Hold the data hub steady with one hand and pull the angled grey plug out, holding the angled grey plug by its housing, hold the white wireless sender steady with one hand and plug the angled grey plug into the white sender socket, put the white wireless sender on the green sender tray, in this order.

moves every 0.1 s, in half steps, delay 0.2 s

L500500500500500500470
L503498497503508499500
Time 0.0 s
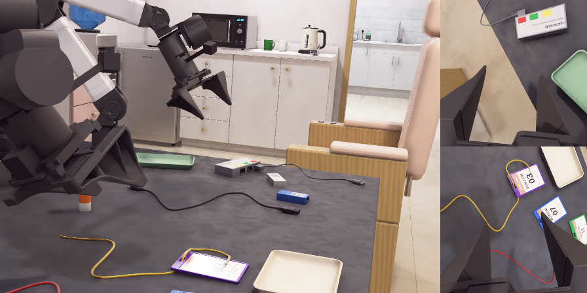C512 R472551416555581521578459453075 L501551573554583484424540448075

L507494492508520496500
L512488483515534495500
L519482477520548492500
L522480474522556491500
L522482474522560491500
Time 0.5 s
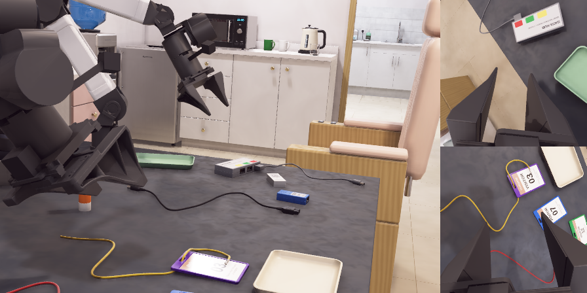C512 R472551416555581521578459453075 L503549571553582481419544463045

L522484474523560489500
L522484474521560488500
L522484474521560488500
L520486473520560486500
L520488473521560484500
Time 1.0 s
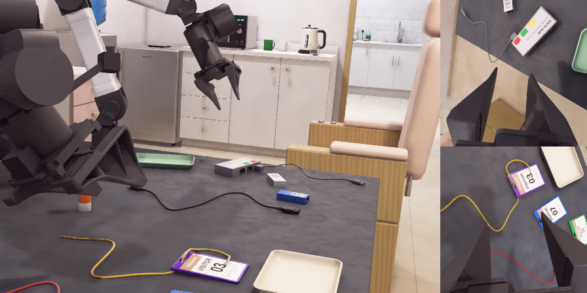C512 R472551416555581521578459453075 L508545565549582472417554513045

L520492473521560484500
L520496473519560483500
L520500475519560483500
L521502476518560481500
L522504474518560479500
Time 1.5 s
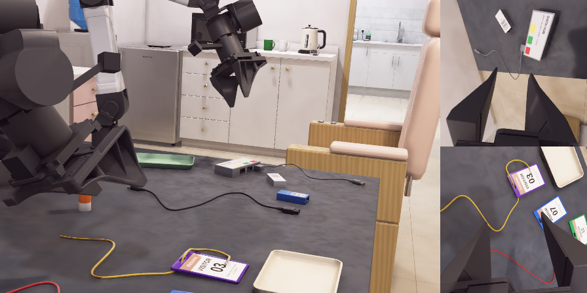C512 R472551416555581521578459453075 L513543559544581462442558557045

L523508472516558478500
L523510472516558478500
L523514472514558478500
L523516472514560478500
L523520472513560475500
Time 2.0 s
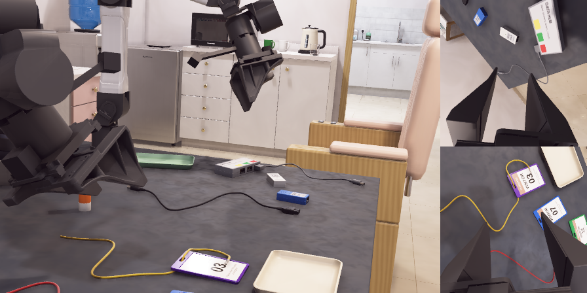C512 R472551416555581521578459453075 L519545552538580454487554583045

L522522474513558475500
L522526474511558474500
L522530474512558472500
L523532472510558472500
L523534472508558471500
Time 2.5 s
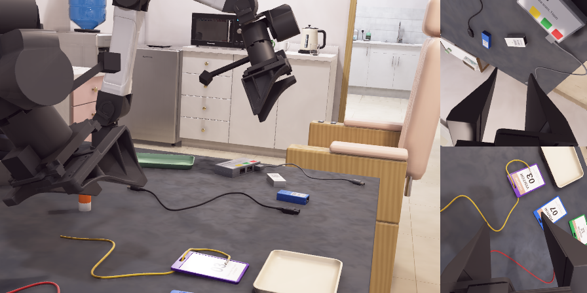C512 R472551416555581521578459453075 L524550546530579446538542582045

L523536472508558471500
L522538474507558469500
L522540474505556468500
L524542475505556468500
L523542476504552472500
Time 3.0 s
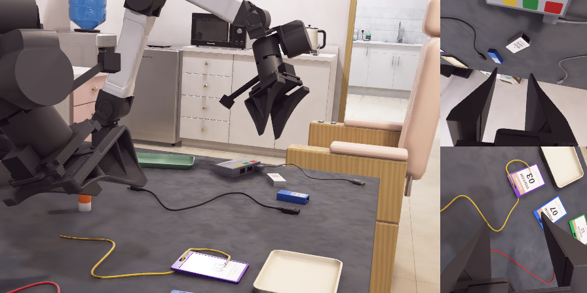C512 R472551416555581521578459453075 L529558540521577439580522556045

L520536480503546474500
L516528485501534479500
L510520489501524485500
L505512491501514492500
hold
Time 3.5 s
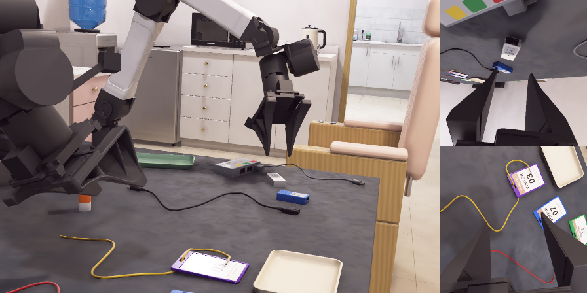C512 R472551416555581521578459453075 L534567535514574435597502523045

hold
L503500499
hold
L497510490
L492528480500500500500
L490542473502498501500
L492548474
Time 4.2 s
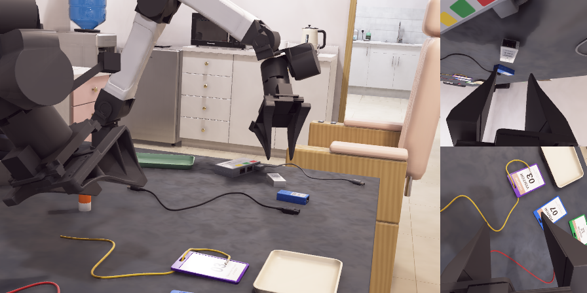C512 R472551416555581521578459453075 L534568534514574435598500520045

L494540481
L498526489
L499514496
hold
hold
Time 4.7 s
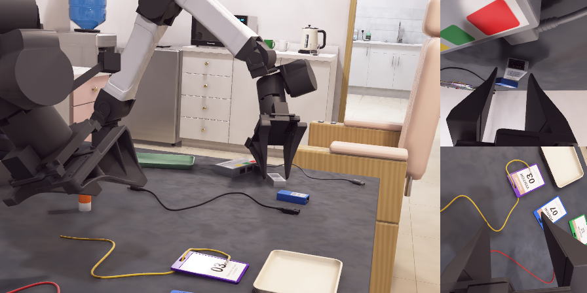C512 R472551416555581521578459453075 L532577529514575435598500521045

L500502500500498500460
L500502500500498500460
L500502500502500501460
L500500500502500501476
hold
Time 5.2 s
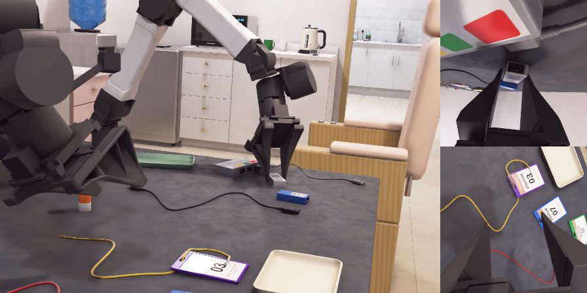C512 R472551416555581521578459453075 L532578529514575435598500521024

hold
L500468500
L494436500500504500500
L462426495501516498500
L422438487500530500500
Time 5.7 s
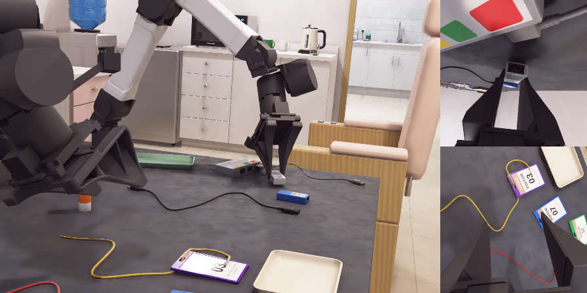C512 R472551416555581521578459453075 L532574529514575435598500521024

L393464479500542500500
L386490474500546500500
L397520478500540500500
L421538484500532500500
L452544491500520500500
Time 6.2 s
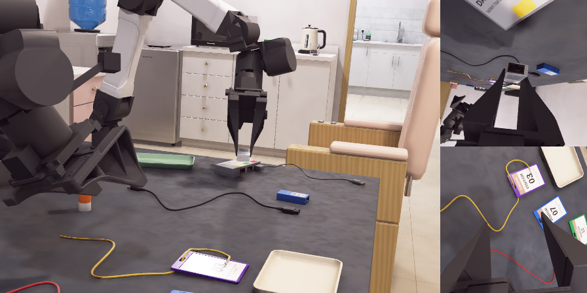C512 R472551416555581521578459453075 L512565525496575434600500494024

L480538497
L496524499
hold
hold
hold
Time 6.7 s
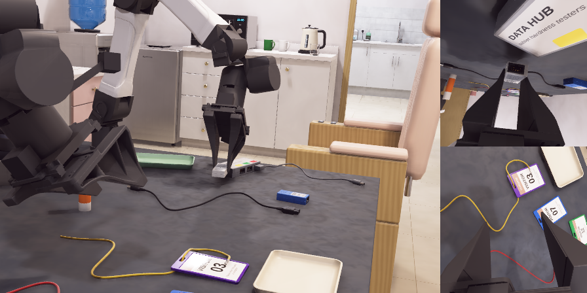C512 R472551416555581521578459453075 L504573524489576436598500483024

L498510499
L499518497
L501520498
L503518499
L501514498
L499510497498500499517
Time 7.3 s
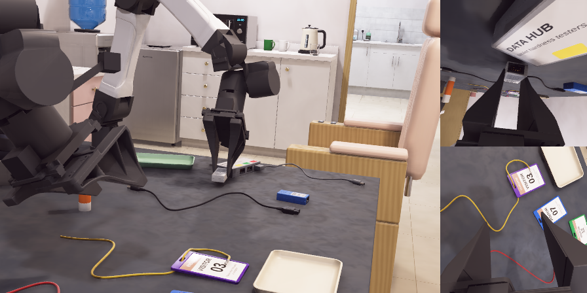C512 R472551416555581521578459453075 L504576524489576436598500483024

hold
L500504500
hold
hold
hold
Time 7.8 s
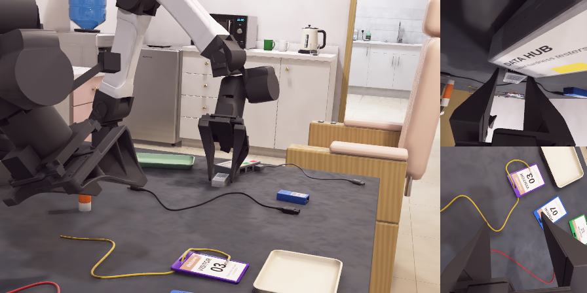C512 R472551416555581521578459453075 L504578524489575435599500483041

R506494519493490495493 L499488502
R511488540487478489500 L501476504
R520480562478466484500 L503458510
R525478577473458480500 L503446514500500500486
R526476588470452477500 L505448515500494500500
R524478592470450477500 L507456515502486501500
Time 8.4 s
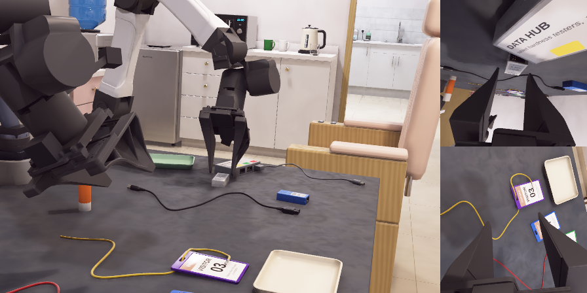C512 R475548425558578522580449470068 L505573526489575435599500483039

R524478594471450475500 L510454519502478501500
R526480594469450474500 L515448524504470501500
R525484596468450476500 L518448528503466503500
R525490596468450476500 L519452530503464503500
R523494595468448476500 L521456531504464501500
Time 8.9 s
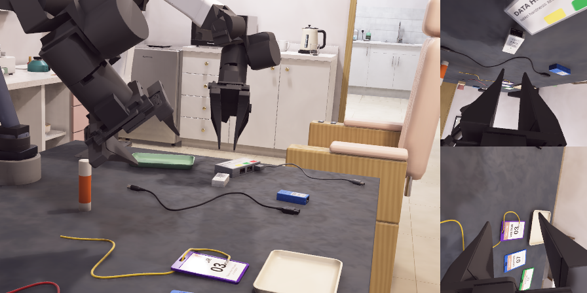C512 R482543447563572529571432516068 L507561530499577436600500499027

R525496596469448474500 L521462531504464501500
R525500596471450475500 L521470531504466501500
R526504594470450477500 L519480530504466501500
R524510594470450477500 L519490530506464502500
R524512594470450477500 L519500530504464501500
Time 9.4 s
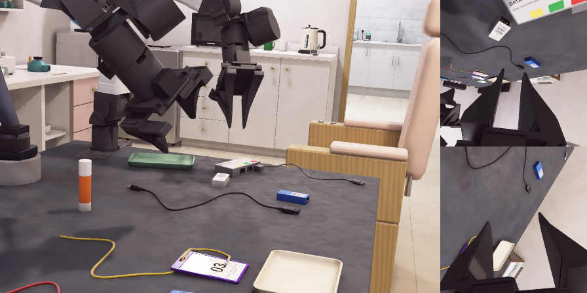C512 R488542469564568537542429557068 L512552537516578440596501527027

R523518595468450476500 L520510533504464501500
R523522595468450476500 L520518533504464501500
R521526595471450475500 L521526531504464501500
R521530595471450475500 L520534528504464501500
R523534595470450477500 L521542529504466501500
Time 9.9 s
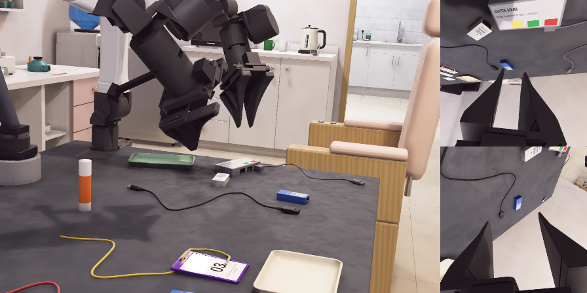C512 R494546492560566546500443582068 L517554544531581449584501554027

R526538594468450476500 L521546531504466501500
R528542593468450476500 L518544528504470501500
R528546593468450476500 L515540522502474501500
R526550594470450477500 L511530517502480501500
R524552594470452477500 L506520513502486501500
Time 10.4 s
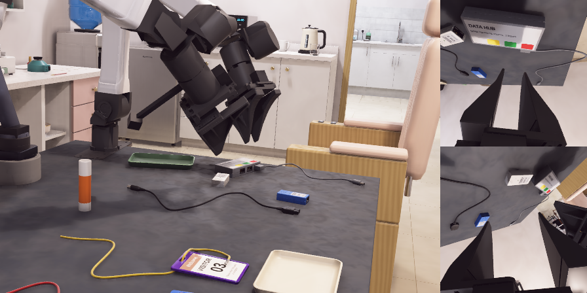C512 R501555516552567553452472583068 L521565551542582462566500575027

R519548583473456480500 L504510508
R515540569476464483500
R510530550483474488500
R506522532488482492500
R502514518
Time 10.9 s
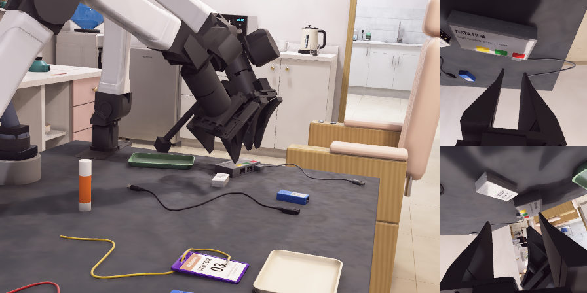C512 R505564534546570555426495567068 L522567553544583466561500579027

hold
hold
hold
R500500517501498496500 L505508498
R500502534505496491500 L510516495500498500500
R500508540508496490500 L515520495
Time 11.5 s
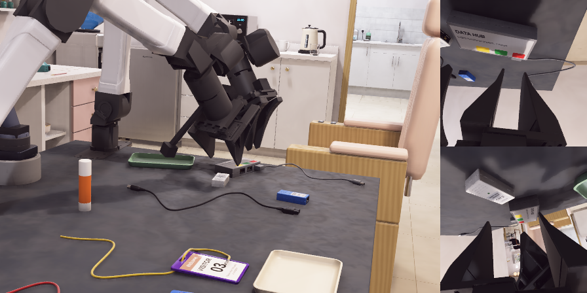C512 R506566537544570556422499563068 L522567553544583466561500579027

R502518537507496492500 L516520491500496500500
R506530525 L516520491
R507536515 L514520490
R506530508 L511516493
R504518506 L508510496
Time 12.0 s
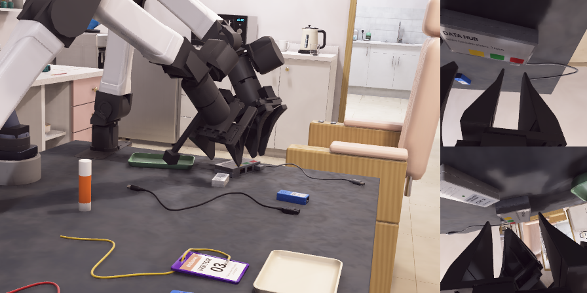C512 R506569544546565560420501560068 L525571551545583466560500580027

R503510503
hold
hold
R501500503500500500460
R501500503500500500460
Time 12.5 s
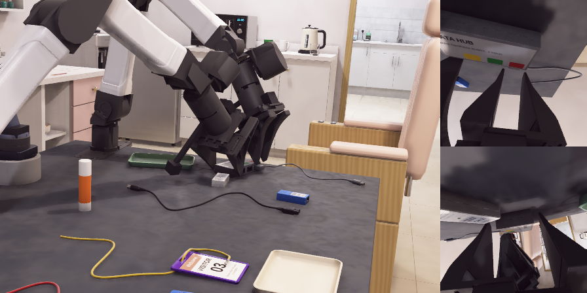C512 R507574545546565560420501560068 L526574550544583466560500580027

R500500500500500500460
R500500500500500500490
R500502500500500500490
R500500500500500500490
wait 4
L500504500502498501500
L500510500502496501500
L500512500
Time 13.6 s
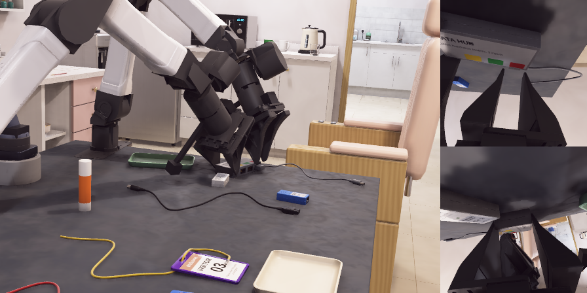C512 R507574546546565560420501560047 L526574550544583466560500580027

L500512500
L500510500
L499510502
L499508502
hold
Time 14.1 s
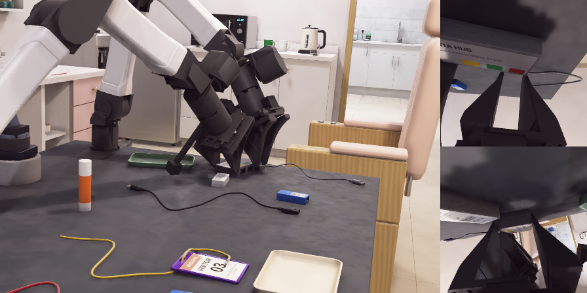C512 R507574546546565560420501560047 L526576550545583467559500581027

L497506501502500501473
hold
hold
hold
hold
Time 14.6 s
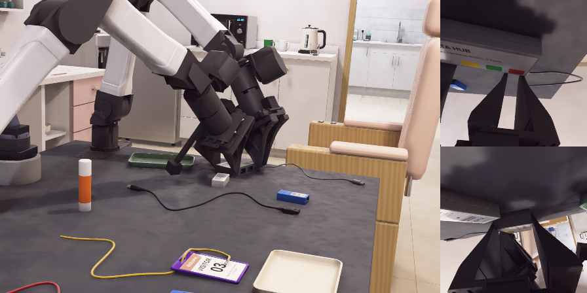C512 R507574546546566560420501560047 L527576550546583467559499581017

hold
R489516490492500506500
R478532477485500512500
R470548466479502518500 L497506503
R459564454472502524500
R448576443466500528500 L500504500500500500500
R437584433463500533500 L505502498498500499500
R426594422458500540500 L508500494499500497500
R413606411452498544500 L512498491498502495500
R399612402446498551500 L519492490494502492500
